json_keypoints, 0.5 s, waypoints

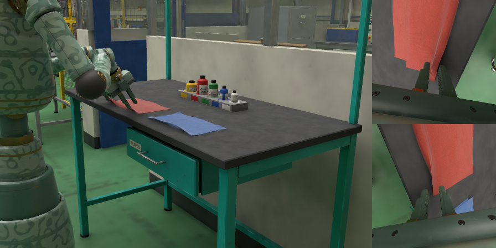R 409 -143 903, 51 0 -86, 86 -1 51, 21. L 419 74 895, 50 0 -87, -87 -1 -50, 18. Base. Camera -307 -1533 1242, 56 79 -26, 82 -58 0
{"right": {"points": [347.5, -142.6, 1005.8, 391.5, -142.9, 892.3, 426.8, -143.1, 913.4]}, "left": {"points": [359.5, 74.6, 998.8, 402.7, 74.3, 885.3, 435.4, 74.5, 904.0]}, "base": [0.0, 0.0, 0.000]}

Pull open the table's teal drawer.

{"right": {"points": [246.8, -239.3, 983.4, 304.8, -239.2, 875.0, 345.3, -239.1, 909.9]}, "left": {"points": [375.0, 74.5, 1057.8, 386.0, 74.8, 935.3, 437.1, 74.9, 951.7]}, "base": [0.1, -0.1, 0.000]}
